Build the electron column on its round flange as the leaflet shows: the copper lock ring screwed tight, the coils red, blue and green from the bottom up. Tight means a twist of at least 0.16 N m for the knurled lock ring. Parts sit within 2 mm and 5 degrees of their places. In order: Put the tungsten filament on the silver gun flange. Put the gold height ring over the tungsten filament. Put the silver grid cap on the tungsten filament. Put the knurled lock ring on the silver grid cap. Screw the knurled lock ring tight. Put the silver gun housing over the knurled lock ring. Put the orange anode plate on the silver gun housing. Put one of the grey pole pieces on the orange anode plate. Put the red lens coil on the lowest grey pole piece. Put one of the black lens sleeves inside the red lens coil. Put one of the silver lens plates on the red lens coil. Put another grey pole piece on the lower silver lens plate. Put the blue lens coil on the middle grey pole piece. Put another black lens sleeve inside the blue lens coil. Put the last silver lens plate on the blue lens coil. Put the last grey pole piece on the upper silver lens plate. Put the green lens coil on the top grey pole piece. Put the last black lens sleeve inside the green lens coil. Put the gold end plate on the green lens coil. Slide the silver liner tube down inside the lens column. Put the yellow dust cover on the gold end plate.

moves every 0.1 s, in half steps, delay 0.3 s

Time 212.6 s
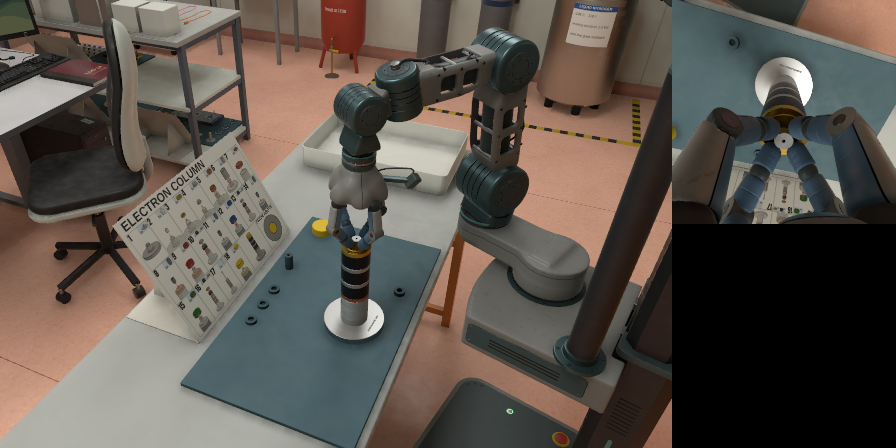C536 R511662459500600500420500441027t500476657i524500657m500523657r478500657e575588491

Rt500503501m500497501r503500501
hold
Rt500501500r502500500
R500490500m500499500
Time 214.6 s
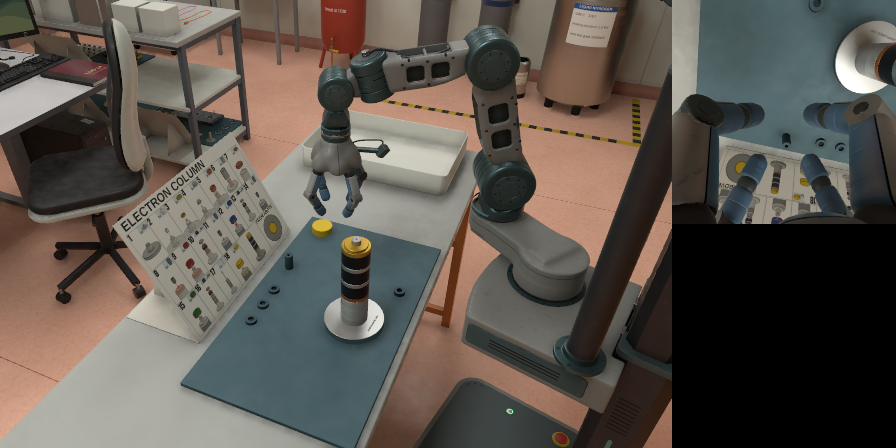C536 R500674506501600499420500441058t500461657i539500657m500539658r461500657e569591503

R480570584
R481572582e461540542
R481572577
R484564562
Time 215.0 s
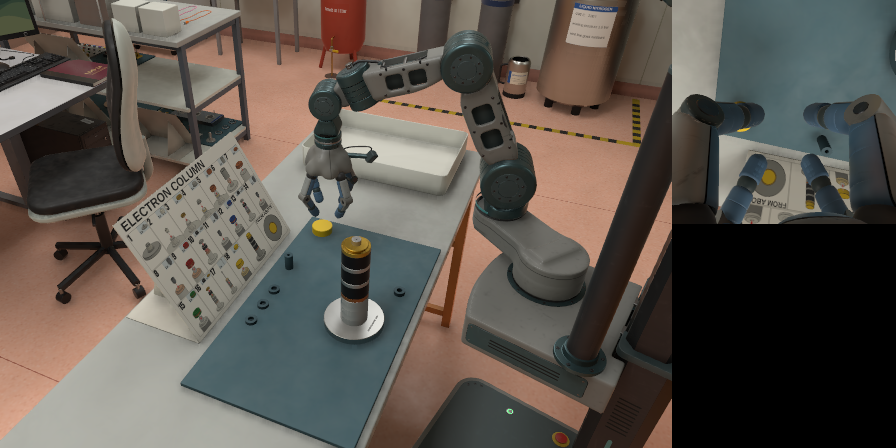C536 R496688524501600499420500440058t500461657i539500657m500539658r461500657e560597510

R487552540
R494534519
hold
R500504500
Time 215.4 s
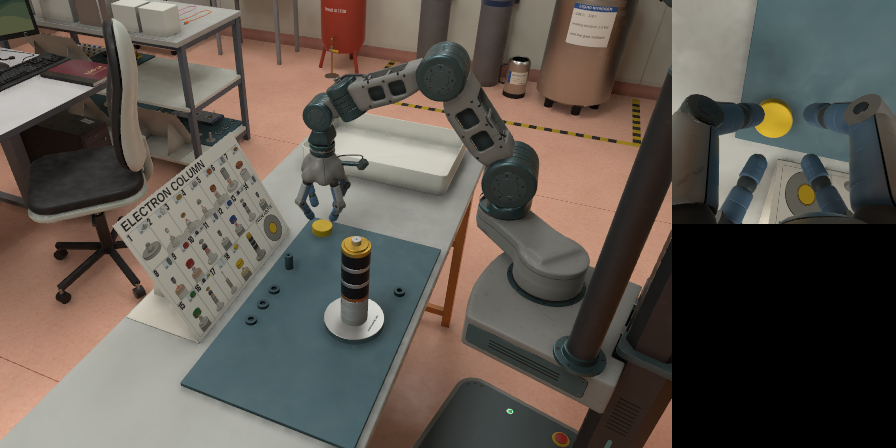C536 R493702539501600499420500441058t500461657i538500657m500539658r461500657e552605518

hold
R500500500
R500500500
R500512500
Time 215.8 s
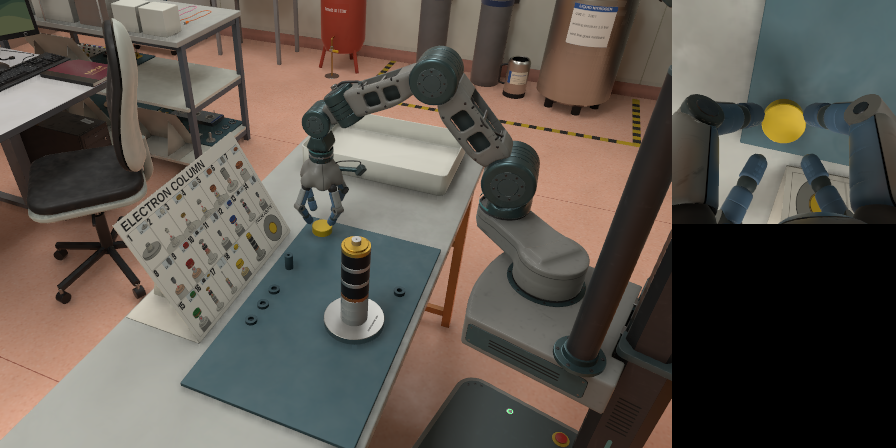C536 R492705540500600500420500441058t500461657i539500657m500539658r461500657e552606518

R498526501
R498536501
R500538500t500505500i496500500m500495500r505500500
R502532499
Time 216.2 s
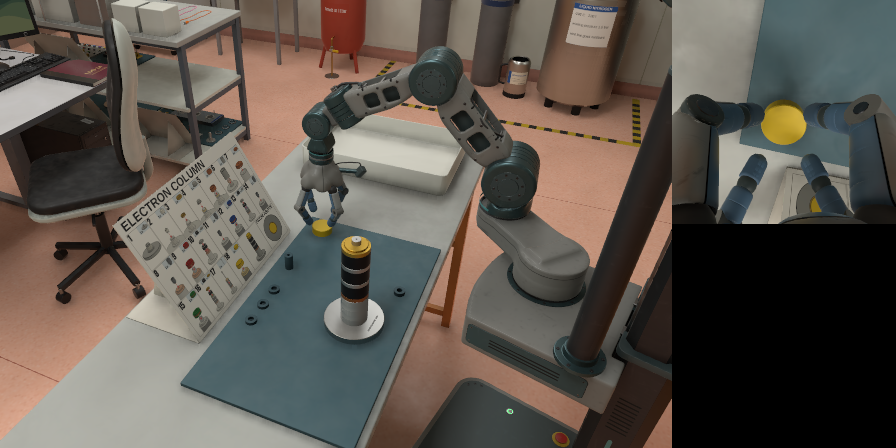C536 R492708540500600500420500441058t500461657i539500657m500539658r461500657e551607518

R500522500t500505500i496500500m500495500r505500500
R500512500t500505500i496500500m500495500r505500500
Rt500502499i498500499m500497499r503500499
Rt500506498i491500497m500490497r509500497
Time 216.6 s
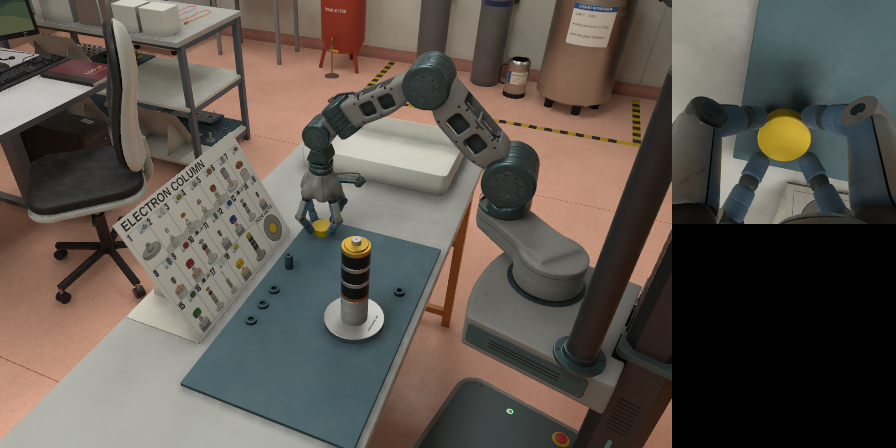C536 R492715540500600500420500441050t500466657i535500657m500535658r465500657e548609519

Rt500510496i484500494m500483493r516500494
Rt500512495i482500493m500481492r518500492
Rr517500493
Rt500511496m500482493
R500492500i483500494
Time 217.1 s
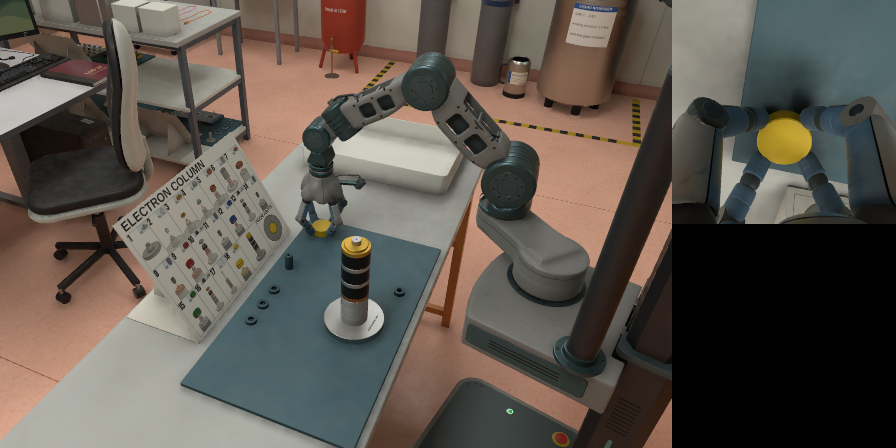C536 R492715540500600500419500441047t500467657i534500657m500533657r467500657e548609519

R500478500
R501456493
R503434480
R509422461
R513418446
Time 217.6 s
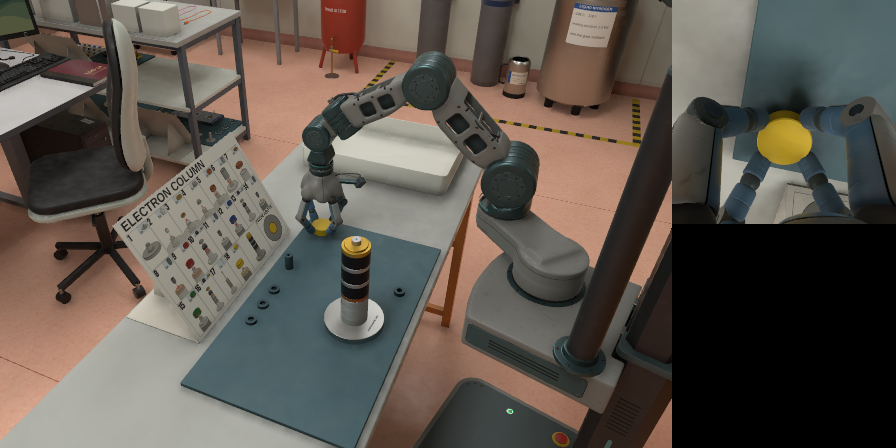C536 R492712540500600500419500441047t500467657i534500657m500533657r468500657e550607519

R515422434
R516426427
R517428424
R518430421
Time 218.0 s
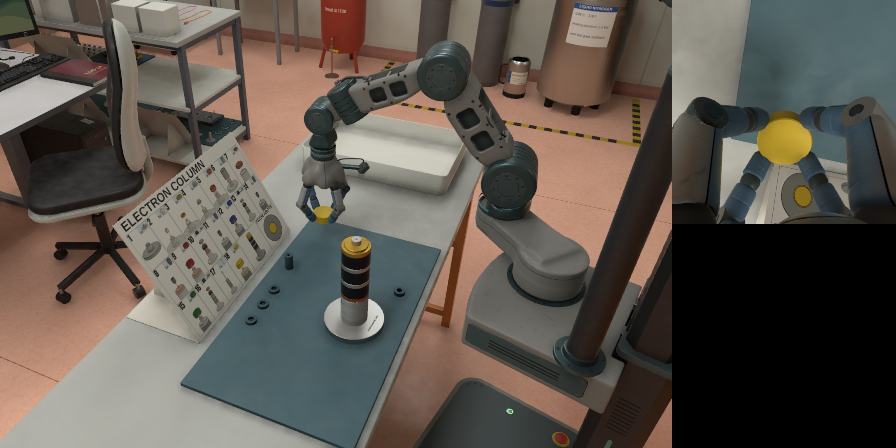C536 R494696531499600500419500441047t500467657i534500657m500533657r468500657e558599512

R519434418
R521436418
R520438416
R519440414
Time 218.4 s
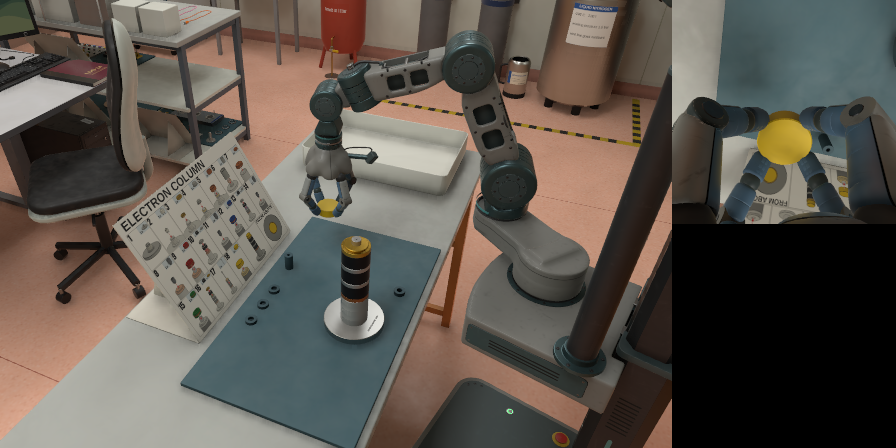C536 R498681515499600500419500441047t500467657i534500657m500533657r468500657e567592504

R519442414
R520444411
R522448410
R521450409
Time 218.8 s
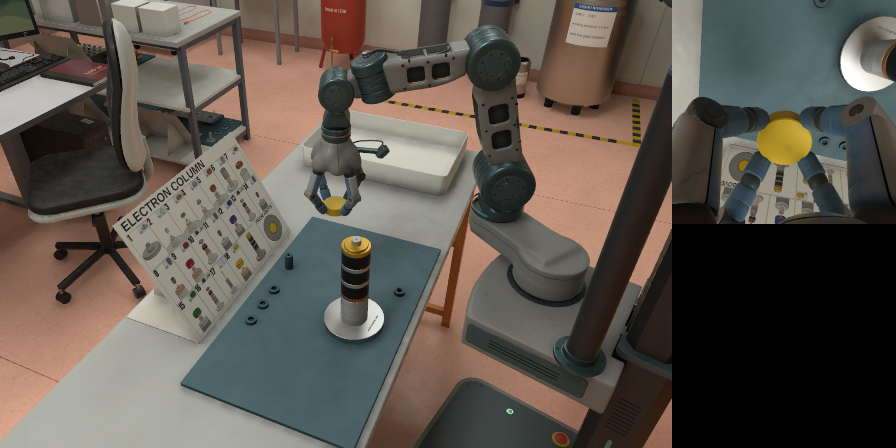C536 R502668498499600500419500441047t500467657i534500657m500533657r468500657e574589499

R521454409
R521458406
R520470411
R517486419
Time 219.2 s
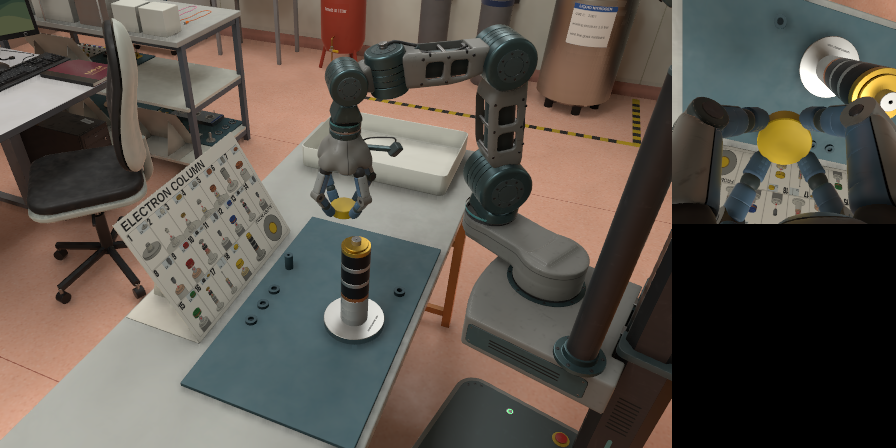C536 R506658479499600500419500441047t500467657i534500657m500533657r468500657e577588494

R512504440
R508520467
R504522487
hold
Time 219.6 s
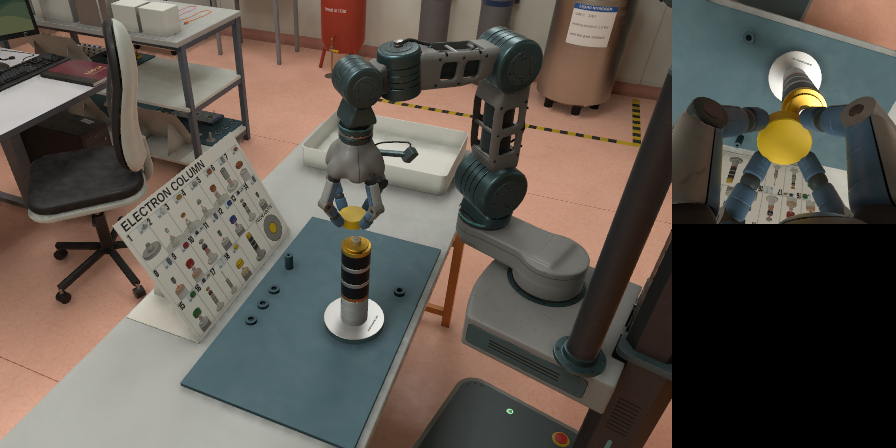C536 R510653462500600500419500441047t500467657i534500657m500533657r468500657e576588491

hold
hold
R500508500
R500518500
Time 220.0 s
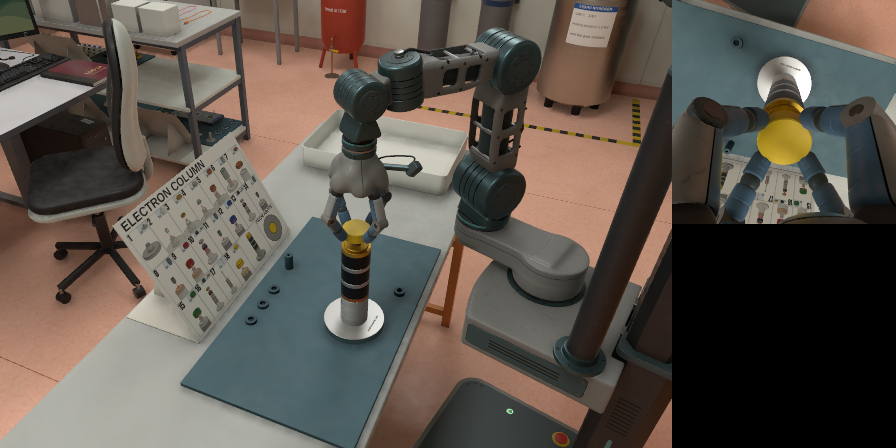C536 R511656459500600500419500441047t500467657i534500657m500533657r468500657e576588490

R501524502
R501524502
R500520500
R500514500
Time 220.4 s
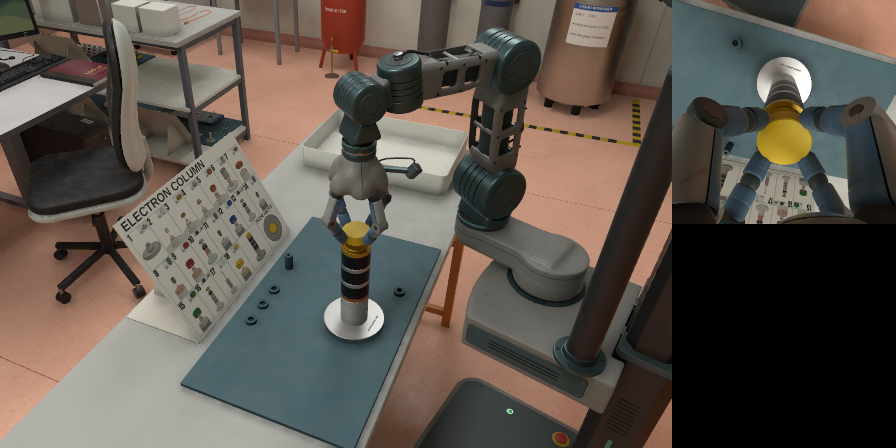C536 R511658459500600500419500441047t500467657i534500657m500533657r468500657e575588490

R500508500
hold
hold
Rt500505498i491500497m500491497r509500497
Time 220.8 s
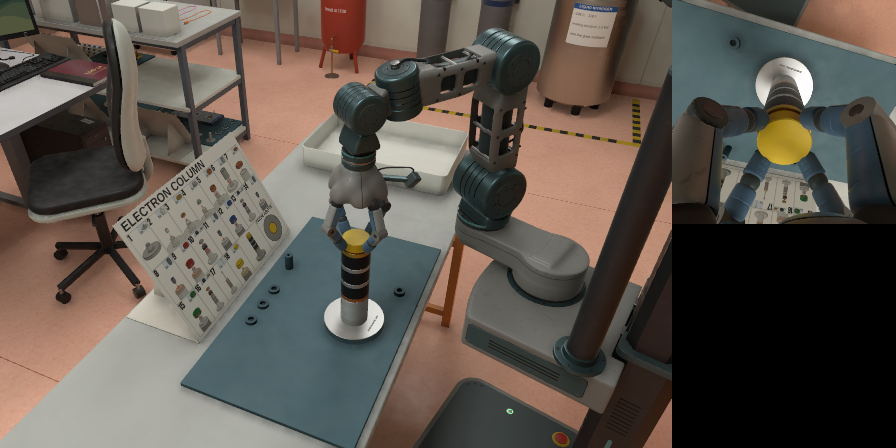C536 R511662459500600500420500441047t500467657i534500657m500533657r468500657e575588490

Rt500500501i501500500m500501500r500500501
Rt500498500i502500500m500502500r498500500
Rt500496500i504500500m500504500r496500500
Rt500489500i510500500m500511500r489500500
Rt500480500i519500500m500520500r480500500
Rt500484500i516500500m500516500r483500500
Rt500491500i510500500
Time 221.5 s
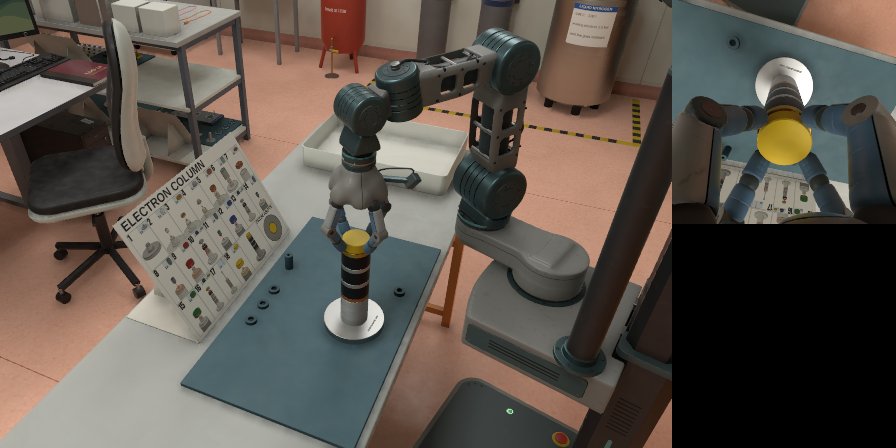C536 R511662459500600500420500441054t500464657i537500657m500537657r464500657e575588490

hold
hold
R500490500
R500472500
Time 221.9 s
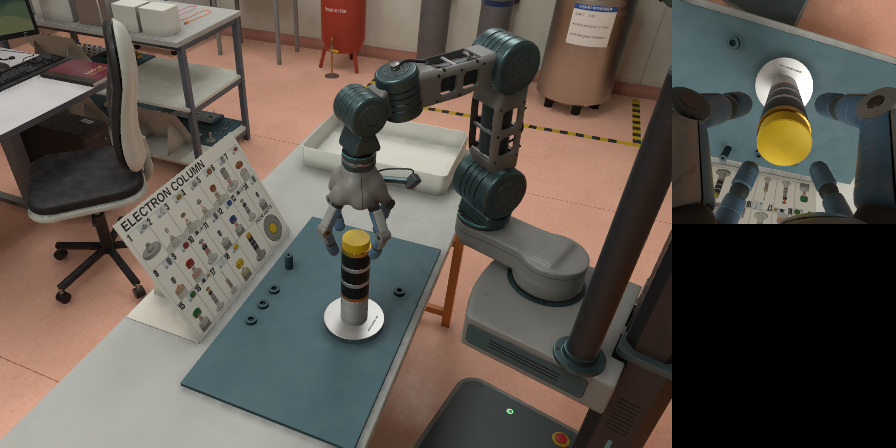C536 R511662459500600500420500441089t500446657i554500657m500554657r446500657e575588490

R502456504
R503446510
R509444527
R517448550e527498527
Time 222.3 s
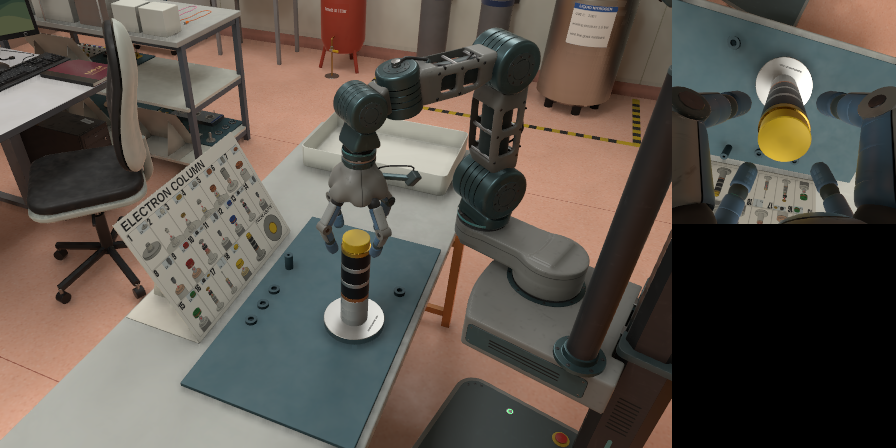C536 R511658459500600500419500441090t500446657i554500657m500554657r446500657e576588490

R526458572
R531470587
R532482589
R530490586
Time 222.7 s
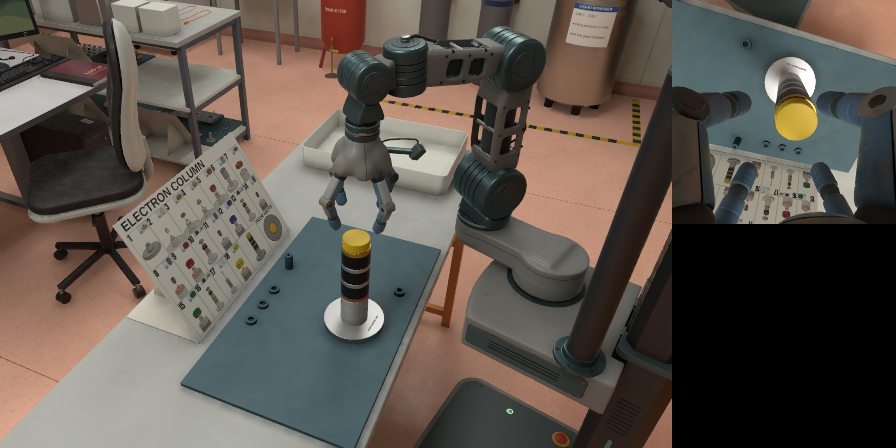C536 R513647466500600500420500441090t500446657i554500657m500554657r446500657e581588495

R527494574
R519496555
R510496533
R506498515
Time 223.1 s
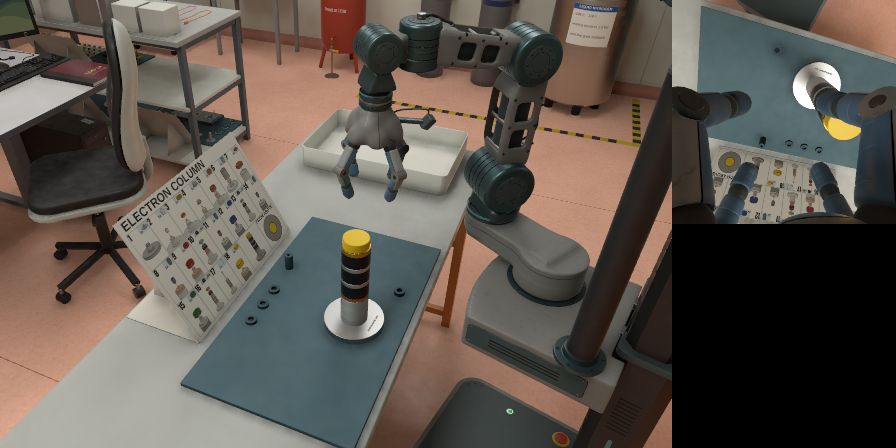C536 R520644484500600500420500441090t500446657i554500657m500554657r446500657e591588500

hold
hold
hold
hold
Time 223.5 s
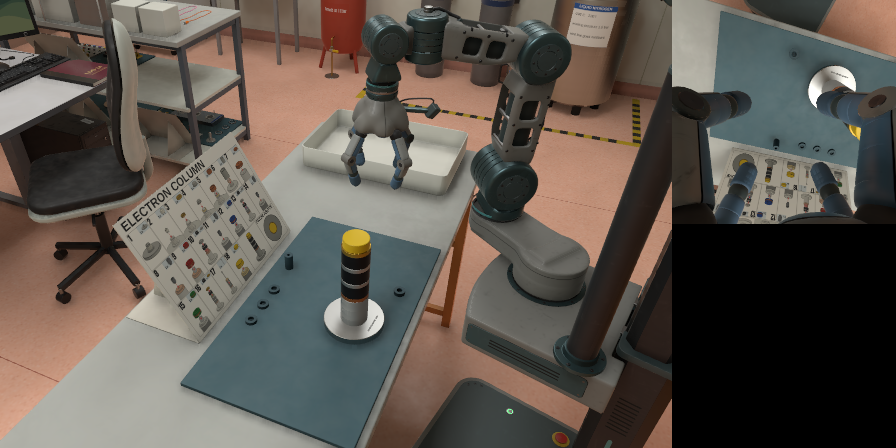C536 R522644490500600500420500441090t500446657i554500657m500554657r446500657e593588501

hold
hold
hold
hold
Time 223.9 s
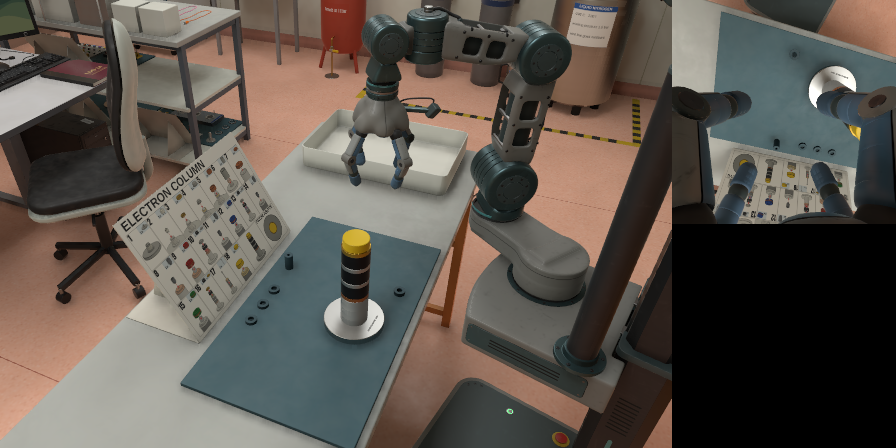C536 R522644490500600500420500441090t500446657i554500657m500554657r446500657e593588500

hold
hold
hold
hold
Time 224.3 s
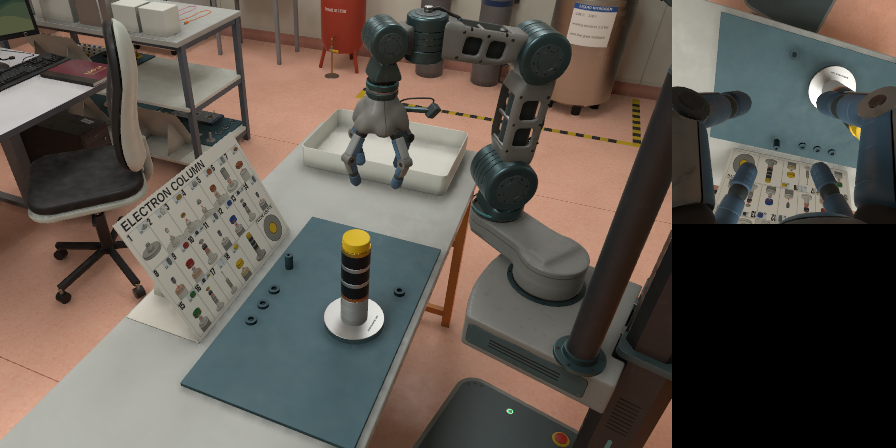C536 R522644490500600500420500441090t500446657i554500657m500554657r446500657e593588500

done
